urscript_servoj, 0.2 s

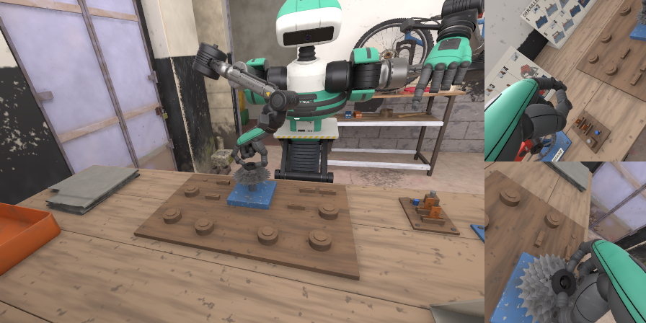R joints 124 20 -120 93 103 -105 164, 482 -137 116, 0 0 -100, -17 -98 0, 20, tips 16 23 107, 18 70 108, 6 45 63, -10 43 56, -22 42 51. L joints 102 94 -61 127 104 -79 12, 395 300 281, 0 -1 -100, -91 42 0, 0, tips 33 -78 94, 29 -110 122, 6 -40 64, -10 -38 59, -22 -37 54. Torso joints 215. Base. Camera 1054 43 421, -85 -31 -43, -29 95 -10
servoj([2.1609, 0.3499, -2.0908, 1.6309, 1.7933, -1.8294, 2.8547]) # right
rq_move(203) # right
set_thumb([0.016, 0.023, 0.107]) # right
set_index([0.018, 0.070, 0.108]) # right
set_middle([0.006, 0.045, 0.063]) # right
set_ring([-0.010, 0.043, 0.056]) # right
set_little([-0.022, 0.042, 0.051]) # right
servoj([1.7856, 1.6453, -1.0588, 2.2162, 1.8081, -1.3811, 0.2018]) # left
rq_move(255) # left
set_thumb([0.033, -0.078, 0.094]) # left
set_index([0.029, -0.110, 0.122]) # left
set_middle([0.006, -0.040, 0.064]) # left
set_ring([-0.010, -0.038, 0.059]) # left
set_little([-0.022, -0.037, 0.054]) # left
set_torso([0.215])
set_base([0.000, 0.000, 0.0000])

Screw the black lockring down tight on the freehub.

servoj([2.1788, 0.3164, -2.1339, 1.5780, 1.8849, -1.8177, 2.9178]) # right
rq_move(242) # right
set_thumb([0.021, 0.040, 0.100]) # right
set_index([0.019, 0.056, 0.101]) # right
set_ring([-0.011, 0.043, 0.057]) # right
set_little([-0.022, 0.041, 0.052]) # right
set_index([0.029, -0.110, 0.121]) # left
set_ring([-0.010, -0.037, 0.059]) # left
set_base([0.000, 0.000, 0.0001])
